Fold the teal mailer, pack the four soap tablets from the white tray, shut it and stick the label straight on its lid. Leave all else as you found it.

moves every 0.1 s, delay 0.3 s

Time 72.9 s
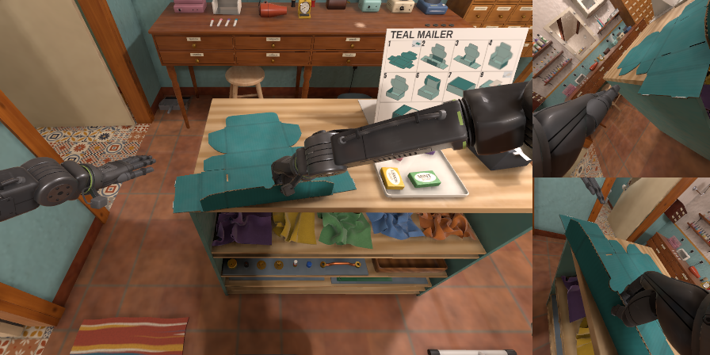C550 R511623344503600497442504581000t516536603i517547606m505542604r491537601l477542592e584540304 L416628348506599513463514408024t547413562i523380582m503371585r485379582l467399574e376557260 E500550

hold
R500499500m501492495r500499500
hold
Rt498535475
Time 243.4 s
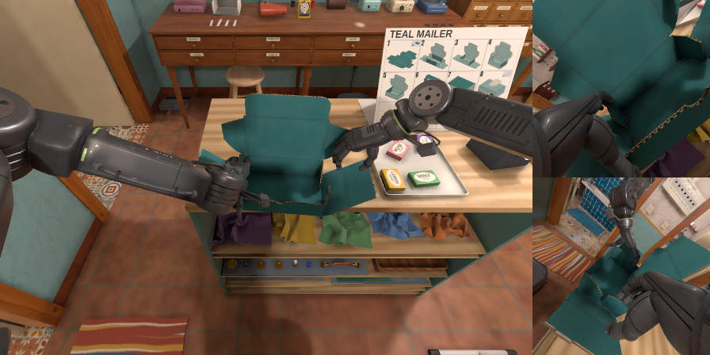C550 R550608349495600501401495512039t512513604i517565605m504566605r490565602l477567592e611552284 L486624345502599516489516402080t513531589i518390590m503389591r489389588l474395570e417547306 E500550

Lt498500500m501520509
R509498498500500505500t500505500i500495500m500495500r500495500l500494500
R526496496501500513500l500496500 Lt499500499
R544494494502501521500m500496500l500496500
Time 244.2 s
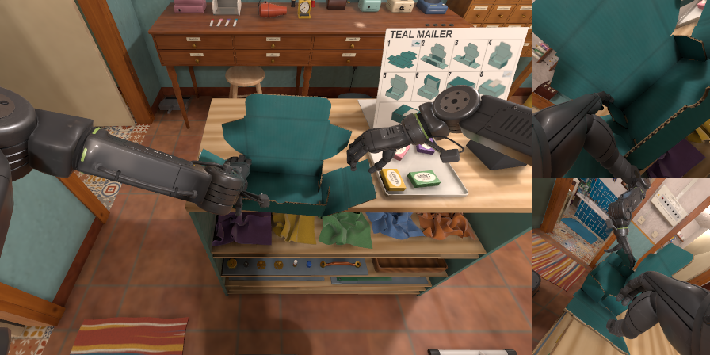C550 R558606346480598502403480512030t512518604i517560605m504561605r490560602l477563592e615555279 L486624345502599516490516402080t511531589i518390590m504389591r489389588l474395570e417547306 E500550

R521546498505501530500i500506501e487551502
R504544499504501522500e484547506 Lt501500500
R496531499502501513500e487533505
hold
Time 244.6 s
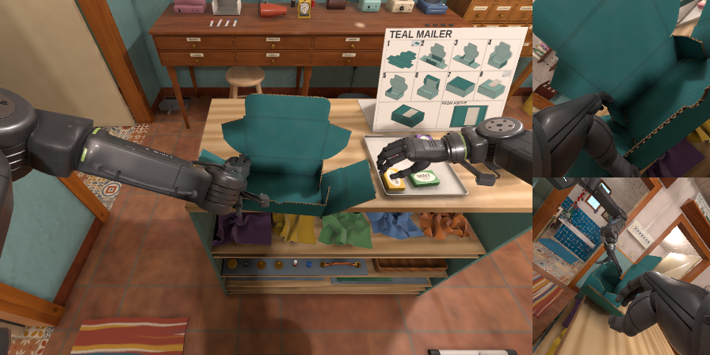C550 R572609345452588506413452512023t513523604i517557605m504559605r490560602l477562592e619563272 L486625345502599516490516402080t513531588i518390590m503389591r489389588l474395570e417548306 E500550

Lt501500501
Lm500520508
Lt500500501
Lt499500500
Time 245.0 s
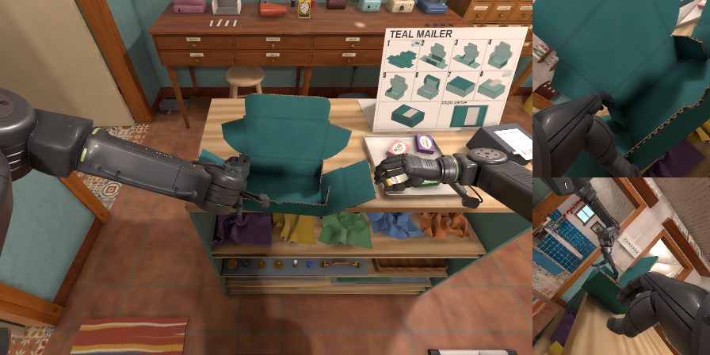C550 R572620344436577509424436510028t513519604i517560605m504559605r490560602l477562592e615575273 L486624345502599516490516402080t514531588i518390590m504389591r489389588l474395570e417548306 E500550

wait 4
R493498501500500501500
R487497501500500502500e497508500 Lm501520508
R481496502500500503500e496511499 Lt500499500
R479495502501500503500e496513498
R479494502e496512498
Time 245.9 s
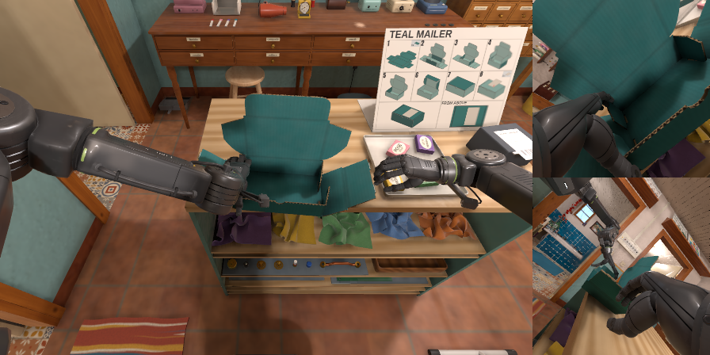C550 R572620344436576509424436511028t513519604i517560605m504559605r490560602l477562592e615575273 L486624345502599516489516402080t513531589i518390590m503389591r489389588l474395570e417547306 E500550

R479492502501500502500e496511498
R478490501500500502500e496511498
R477488501500500502500e497509499
R472486502500500502500e496509500
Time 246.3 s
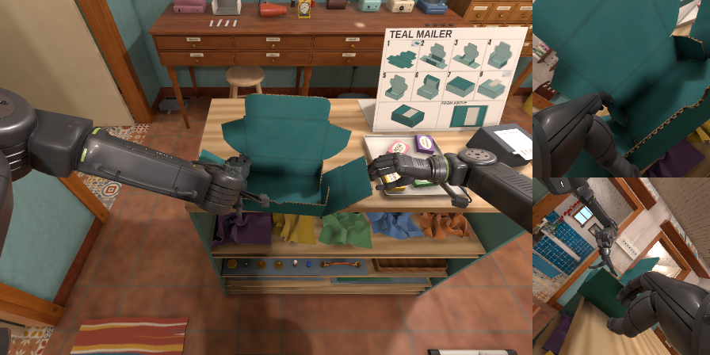C550 R566619345434575509426433510028t513519604i517560605m504559605r490560602l477562592e614579272 L486624345502599516489516402080t513531588i518390590m503389591r489389588l474395570e417547306 E500550

R466485503500500503500m500501501e493512501
R460486504e491514503
R458489504m499501500e488516505 Lt500500502m501519508
R463493503e488515506
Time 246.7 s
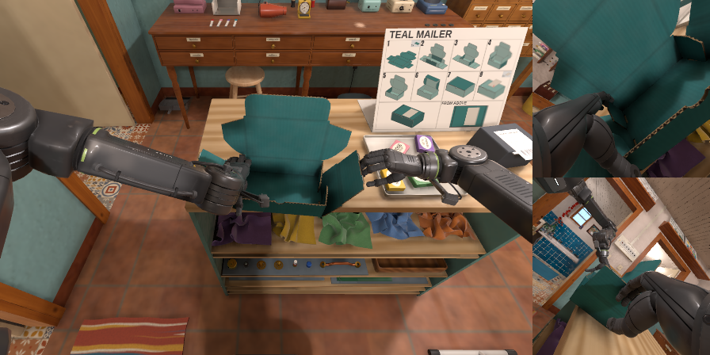C550 R560616346433573509427432510028t513519604i517560605m504559605r490560602l477562592e613581272 L486625345502599516489516402080t513531588i518390590m503390591r489389588l474395570e417548306 E500550

R469497502e490511505 Lt499499501
R480500502
hold
hold
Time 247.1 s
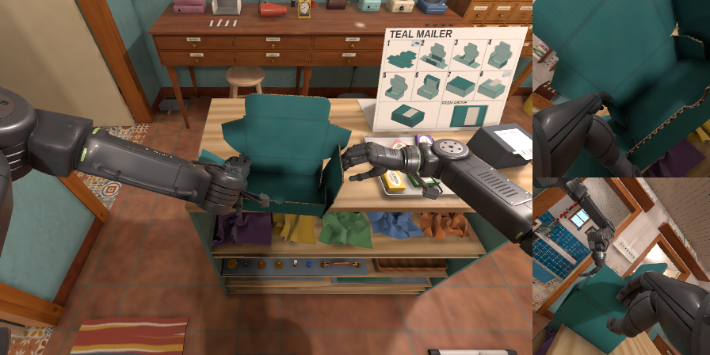C550 R548612347431572509429431510028t513519605i517560605m503560605r490560602l477562592e610586273 L486624345502599516489516402080t513531590i518390590m503390591r489389588l474395570e417547306 E500550

Rm501501501
R498500500 Lt500500499
hold
Li500502502m500512507r500503502l501502502
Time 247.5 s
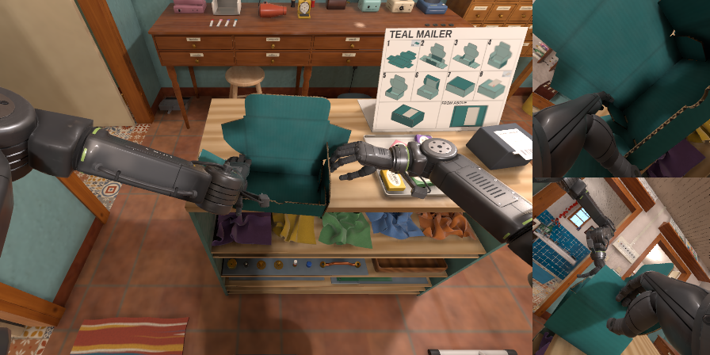C550 R543612347431572509429430510028t513519605i517559605m503560605r490560602l477562592e608587274 L486624345502599516490516402080t512531589i518390590m503390591r489389588l474395570e417547306 E500550

Rm500501500 L499506500t500495504m500504502r500506505l501504505
L499504501m500503501
Lt500495504i499502501m500503502
L499503502r500502501
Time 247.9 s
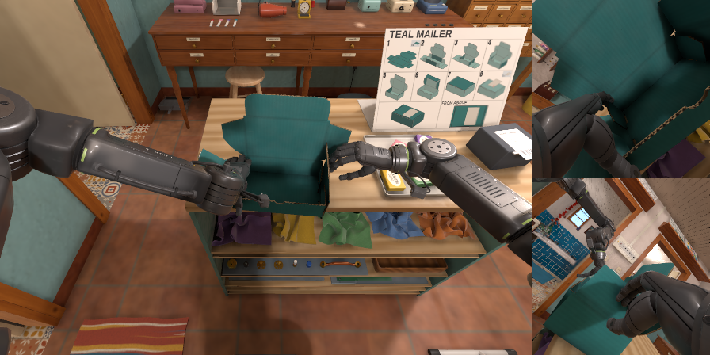C550 R543612347431572509429430510028t513519605i517560605m504560606r490560602l477562592e608587274 L486624345502599516490516402080t513531588i518391591m503389591r489391589l475396571e417548306 E500550

Lt500497502l501501501
Lt500498502r500501501
Lm501507505
Lt500498502i500501501
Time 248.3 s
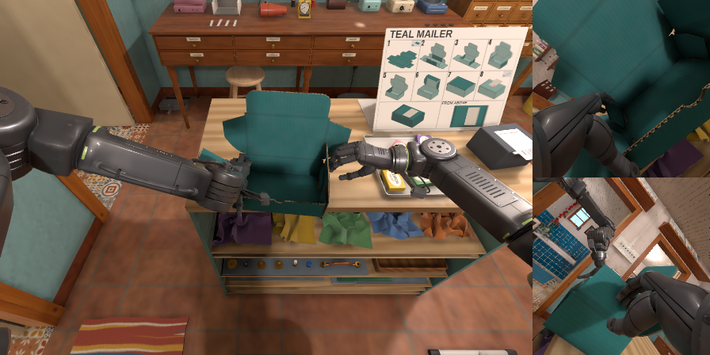C550 R543612347431572509429430510029t513519605i517560605m504560606r490560602l477562592e608587273 L486625345502599515489515402080t512527592i517394592m502386588r489395593l475399575e417547306 E500550

L499503500l500501501
L499502502t500498501r500501501
Rm499500499 L499500503t500498501i500501501m501508506e504496501
L499500503
Lr500501500
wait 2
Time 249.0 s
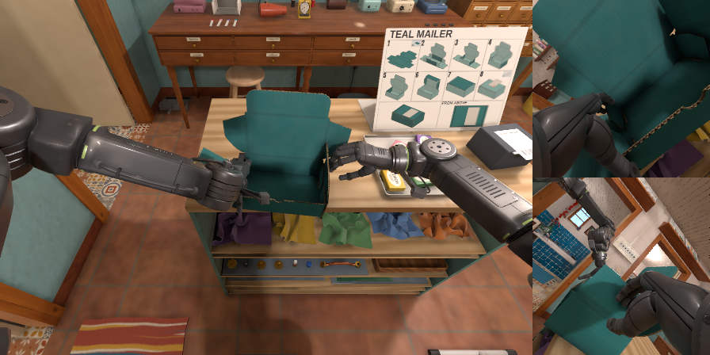C550 R543612347431572509429430510029t513519605i517560605m503560605r490560602l477562592e608587273 L486624346502599514489514402080t512525594i517395593m502386589r489397594l476400576e418547306 E500550

R490502499500501500500m500500501
R481505499500502500500m501500501 L499504500
R476508499
R478511500
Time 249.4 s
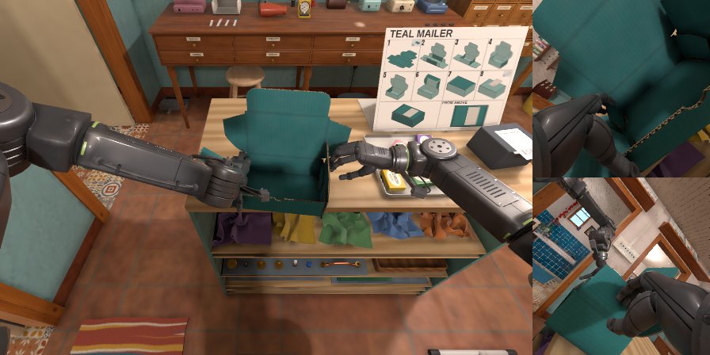C550 R543612347431572509429430510029t513519605i517560605m503560604r490560602l477562592e608587273 L486624346502599514489514402080t513524594i517395594m502388590r489398594l476400576e418546306 E500550

R483515500 L499504499
R488517500500501499500
R492518500500501497500
R495516500500500496500m500499500
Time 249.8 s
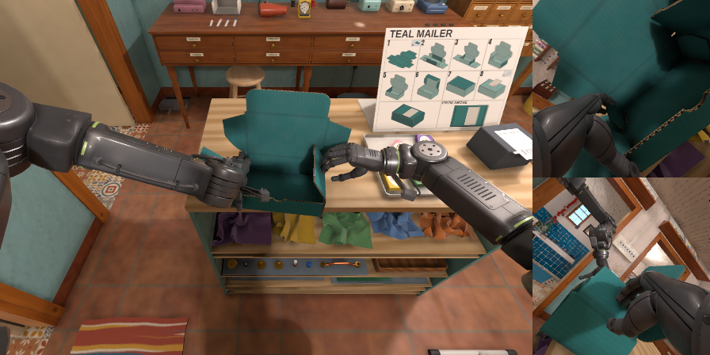C550 R539613347431572510429430511028t513519605i517559605m504560605r490560602l477562592e607589274 L486624346502599514490514402080t512524595i517395594m502388590r489398594l476400576e418546306 E500550

R497512500500500496500
Rm500497499
Rm500496499
Ri500499500m500495499
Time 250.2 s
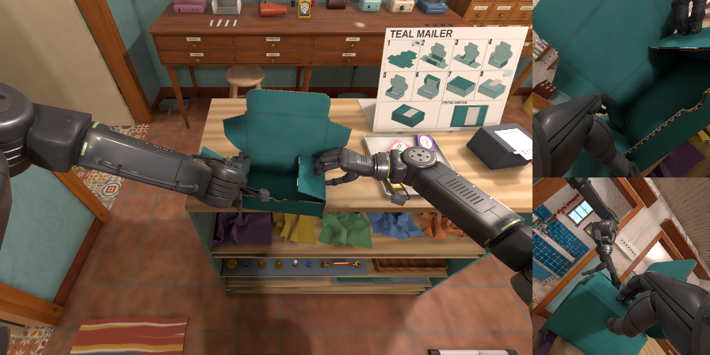C550 R535618348432573511428431512030t513519604i517560605m503563606r490560602l477562592e605591274 L486624346502599514489514402080t512524595i517395594m502388590r489398594l476400576e418546306 E500550

Ri500498500m500495499
Rm500494499
hold
Rm500494498
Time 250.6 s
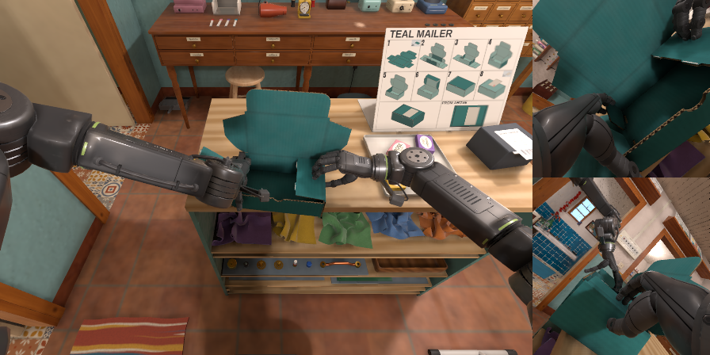C550 R535619348434574511427433511031t513519604i517561606m503563606r490560602l477562592e605591275 L486624346502599514489514402080t512524595i517395594m502388590r489398594l476400576e418546306 E500550

hold
Ri501498499
R497506499499501496500t499500500m500494499
R496509499498501493500
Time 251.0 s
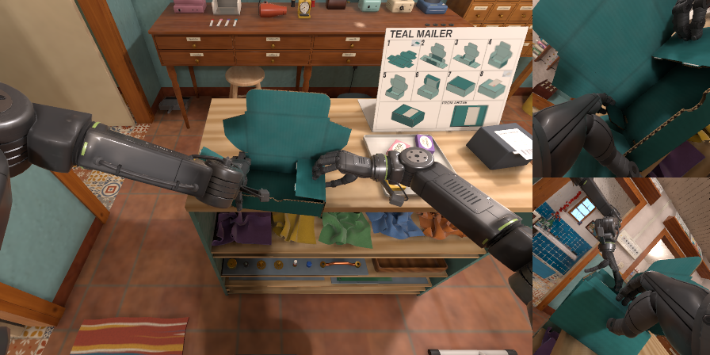C550 R535620348434574511427433511030t513519604i517560606m503561606r490560602l477562592e605591275 L486624346502599514489514402080t512524595i517395594m502388590r489398594l476400576e418546306 E500550

R496510499498501493500i500499500
Rt500501500
Ri499500500
Rt501502500m501497499
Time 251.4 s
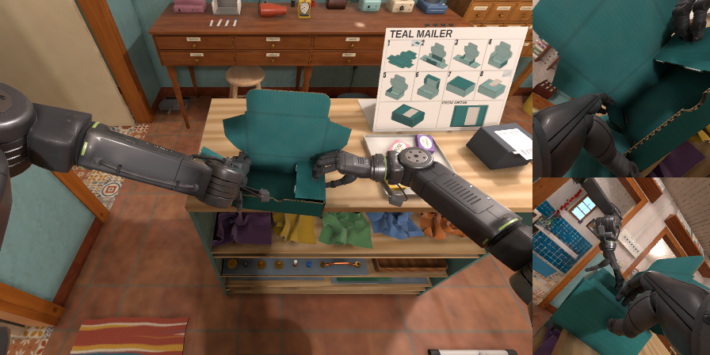C550 R535620348436576511425435512029t512518604i518559605m503559605r490560602l477562592e605591275 L486624346502599514489514402080t512524595i517395594m502388590r489398594l476400576e418546306 E500550

R498503499500500499500
R498503499m501497500
R498503499m500497500
Rt502502500i500501500m500498500
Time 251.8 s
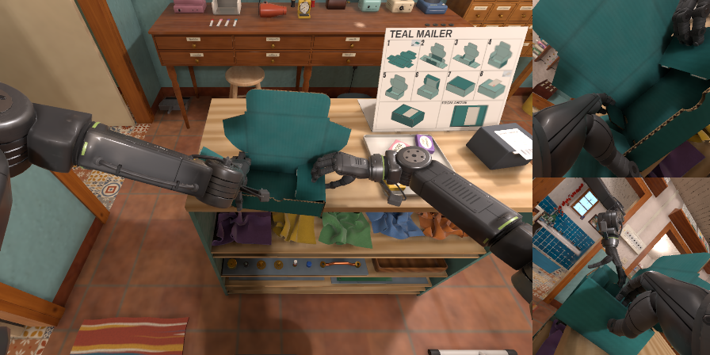C550 R535621348439578511423438513028t512518604i518559605m503559605r490560602l477562592e605590275 L486624346502599514490514402080t512524595i517395594m502388590r489398594l476400576e418546306 E500550

R498504499499500499500i500501501e500497502
R497505500499500495500
R496507500498500490500m500498500
R495509500498500486500
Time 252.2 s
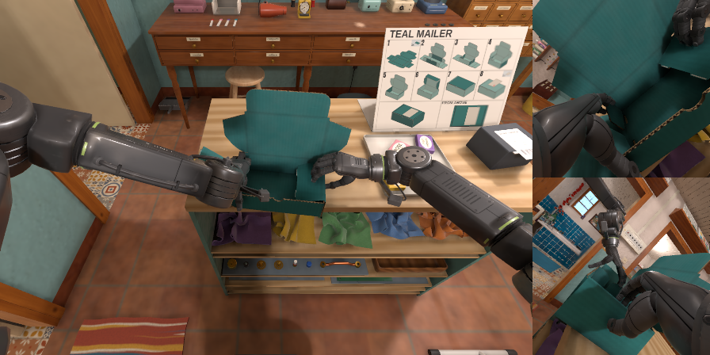C550 R535621348439578511423438513028t512518604i517560605m504559605r490560602l477562592e605590275 L486624346502599514490514402080t512524595i517395594m502388590r489398594l476400576e418546306 E500550

R495509500497500485500t502501501
R495508500498500488500i500499499
R497506500
Rt501503500
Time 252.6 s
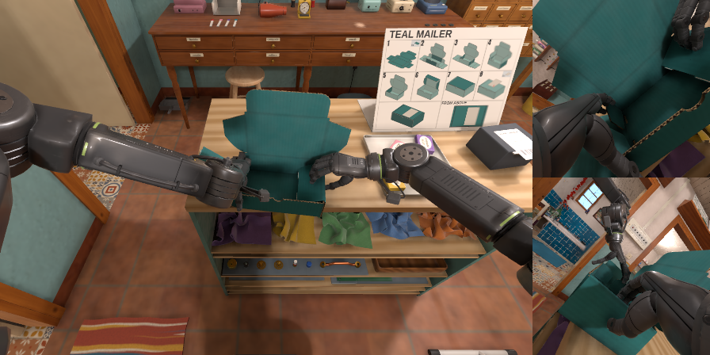C550 R534623348446584510417445514029t512519604i517561606m504560605r490560602l477562592e606588276 L486624347502599514490514402080t512523595i517395594m502388590r489398594l476400576e418546306 E500550

Ri500499500
hold
Rt501504499
R498503500499500499500
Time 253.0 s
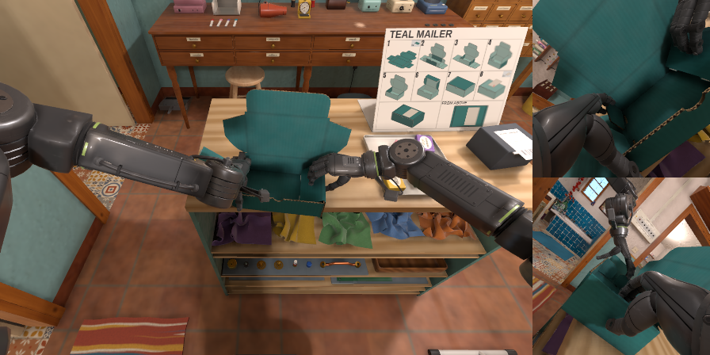C550 R534624348453588509413452515030t513517605i517560605m503560605r490560602l477562592e606585278 L486624346502599514489514402080t512523595i517395594m502388590r489398594l476400576e418546306 E500550

R497504500498500494500
R496504500497500489500i500498500
R495505500497500484500t500504499
R495505500497500482500m500498500
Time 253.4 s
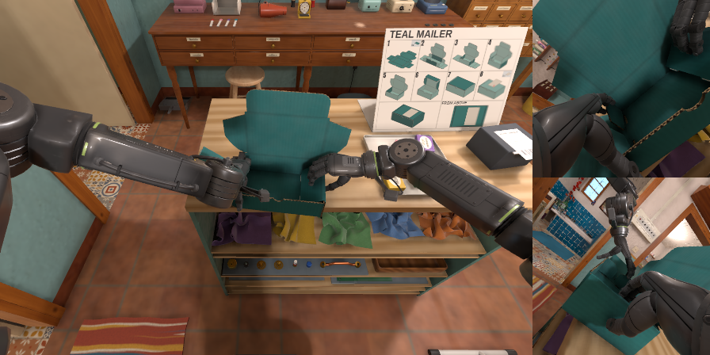C550 R534624348454588508413453515029t513518605i517560605m503560605r490560602l477562592e606585278 L486624346502599514490514402080t512523595i517395594m502388590r489398594l476400576e418546306 E500550

R496504500498500486500m500499501
Rt501504500i501499500
Rt501505500
hold
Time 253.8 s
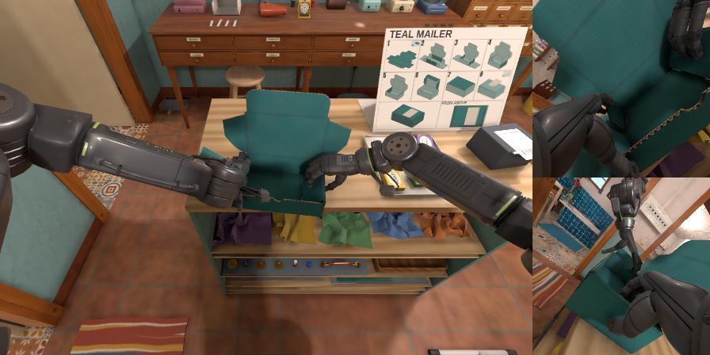C550 R533625348468594506407467516029t513518604i517559605m503559605r490560602l477562592e606582281 L486624346502599514490514402080t512523595i517395594m502388590r489398594l476400576e418546306 E500550

Ri499500500
hold
R499502500499500499500t501511498i499496499m500496499r500497500l500498500
R500500500499498496500t502527491i500486496m500491497r500493500l500493500
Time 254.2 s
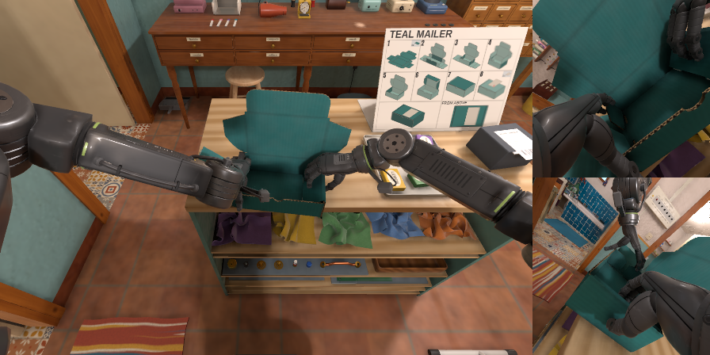C550 R533625348472596505405472516029t513518605i518559605m503560606r490560602l477562592e606580282 L486624346502599514490514402080t512523595i517395594m502388590r489398594l476400576e418546306 E500550

R500498501498497492500t505541480i500478492m500487495
R500497501498497488500t506542476i499477491m500486494 Li500501500r500499500
R500496501498498486500t505536478i499476490m501486494r500492497l500497500 Lt500498501m502507504
R500497500498499486500t505536478m501485494l500497500e495484513 Lt500497502i500502501
R501498500499500487500 Lt500497502m501508504
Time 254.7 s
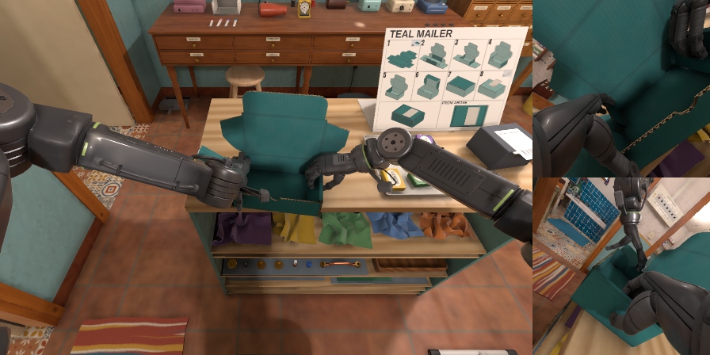C550 R534626348475597504404475515014t514528603i518555604m503555605r490556603l477556592e605579283 L486624346502599514490514402080t512523595i517395594m502387590r489398594l476400576e418546306 E500550

R502499500499500491500t506538476i503477490m501487495r501494498 Lt500497502i500502501
Lt500496502i500502501m501509505
Lt500495503i500503502
Lt500495503m501509506
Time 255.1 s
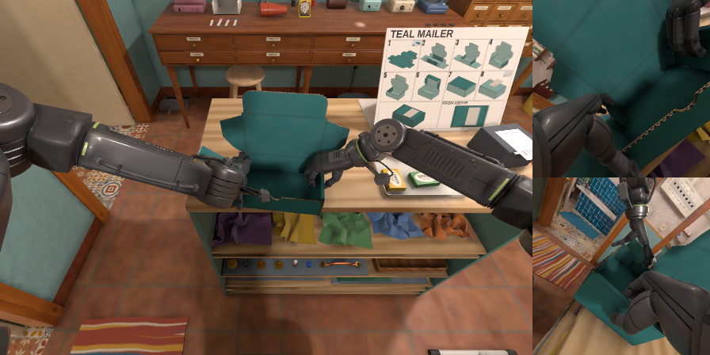C550 R534625348489599501402488513013t512527603i514553604m503553604r489553602l477553592e604575286 L486624346502599514490514402080t512521597i517397595m502388590r489397594l476400576e418546305 E500550

Lt500499501i500500501r500503501l501502502
Lt500504497i501498499m501508505r500503502
Lt500504497m501509505r500503502l500502502
Lt500501499i500501500m501510506r500498499l500499499
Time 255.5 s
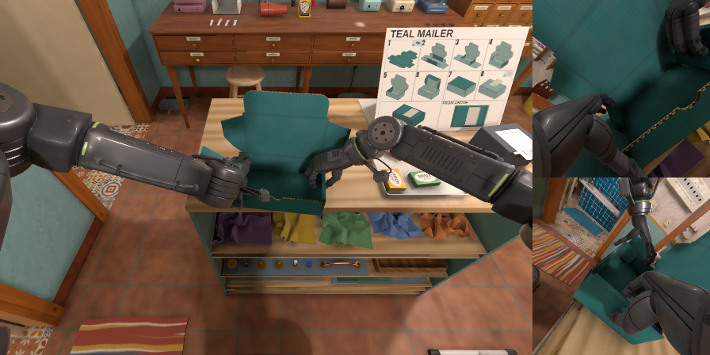C550 R535625348492600501401492513013t513527604i516553604m504553604r490553601l477553592e604574287 L486624346502599514489514402080t512516599i517400596m503388590r489397594l476400576e418546305 E500550

Lt500498501i500502501
R500499499 Lt500497502i500502502m501510506l500498498
R500499499500500499500 Lt500496502i500502501m501511506
R500497499500500496500t505539475m499489495 Lt500496502i500502501
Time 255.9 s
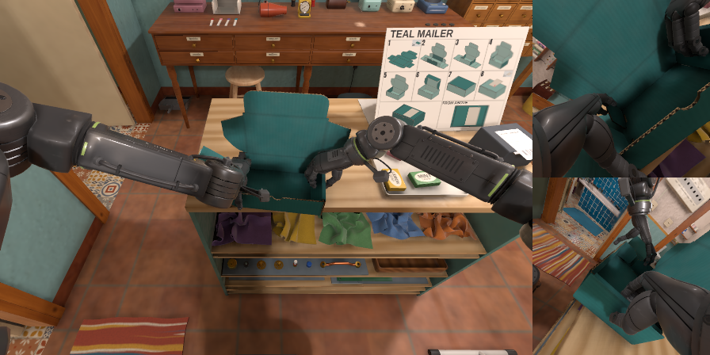C550 R535625348492600501401492513013t513527603i516553604m504553604r490553601l477553592e604574287 L486624346502599514489514402080t512519598i518399596m503388591r489399596l476402578e418546305 E500550

R501494499499500492500 Lt501496502i500502501m501511506
Lt500498501r500504503l500503503
Lt500504498i500498499m501510506
R501503499 Lr500504502
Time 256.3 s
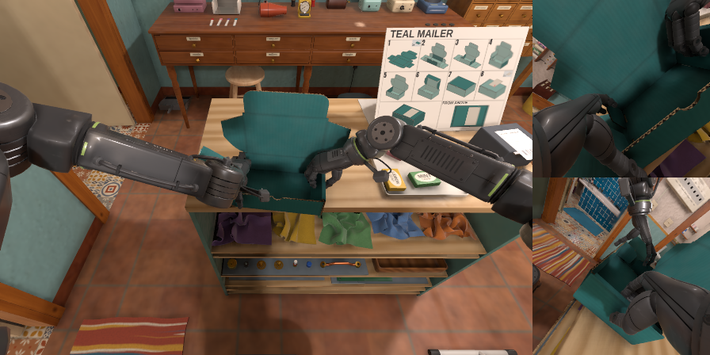C550 R535625348493600501401493513013t513527603i516553604m504553604r490553601l477553592e604573287 L486624346502599514490515402080t512515600i518402597m503388591r489397594l476401577e418546305 E500550

R501509500500500497500 Lr500500499l500499499
R500513500499500491500 Lt501500500r500496497l500497497
R499513500498501485500 Lt500498501i500501501
R499510500498501485500t505540475i501479491m501489497r500496499 Lt500507497i500497499m499510506
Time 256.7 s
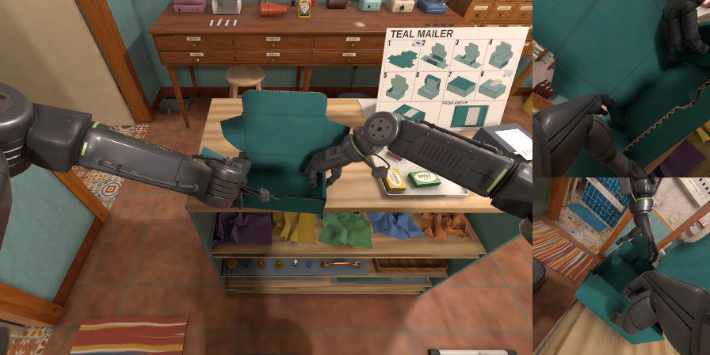C550 R535623348499600500401499513014t513527603i516553604m502554604r490553601l477553592e603572289 L486624346502599514489515402080t513516599i518401597m503388591r489401597l476404579e418546305 E500550

Lm499512507
Rt505541473m501491498r500498500 Li500498499m499515508
Lm498517508
Lm498519509
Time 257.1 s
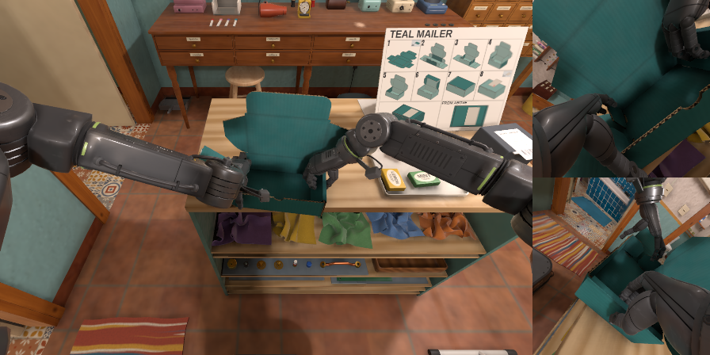C550 R535626348508600499401508513014t513525604i516551603m502553603r490551601l477553592e601571291 L486624346502599514489515402080t513518599i518400597m504388592r489397594l476402578e418546306 E500550

Lm498520509
R501507500t503536482i502484494m501492498 Lm498522509
R500505501t500513496i501495498m500497499r500499500 Lm498523509
R498503502499501497500t500499500i499500500m500501500r500501500l500501500 Lm498524509
R498504501i499502500r500502500l500502500 Lm499525508
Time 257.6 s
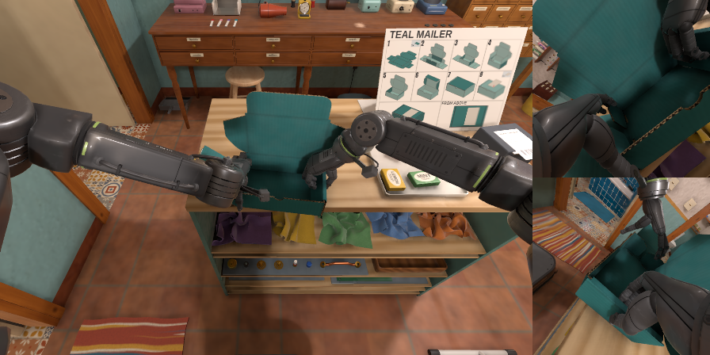C550 R535626348511599499401511513015t512525604i515551603m502553604r489551601l477553592e600571292 L487624347502599515489515402080t513524596i518398596m504389593r489397594l476402578e418546306 E500550

R498506501t500499500i499503501m500503501r500503500l500503500 Lm499527508
R498507500t499499499i500502500m500503500r500503500l500503500 Lm499528508
R499507500t499499499i499503500m499504500r500503500l500503500 Lm499528508
R499506499 Lm499529508
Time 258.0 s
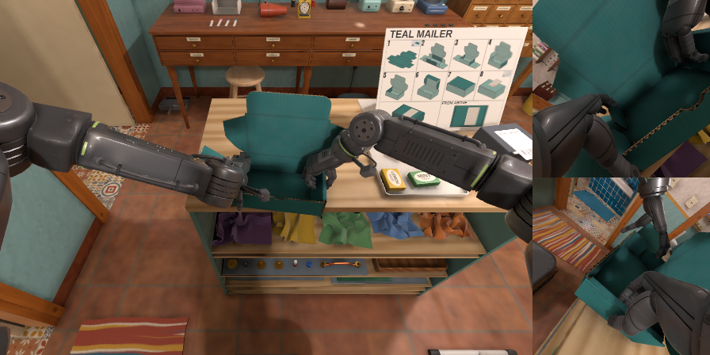C550 R534626348512599499402513513018t513522605i515552603m502553603r489552601l477553592e599571293 L487623347502599515489516402080t513524596i518398596m504390594r489397594l476402577e418546306 E500550

Rt500501500i503506502m501503501r500503501l500503500 Lm499530507
Rt501512498i503500501m502499501r500499501l499500500 Lm499530507
Rt503526492i502490498m502494499r500498500 Lm499530507
Rt505537482i500481494m501489496r501495499 Lm500530507
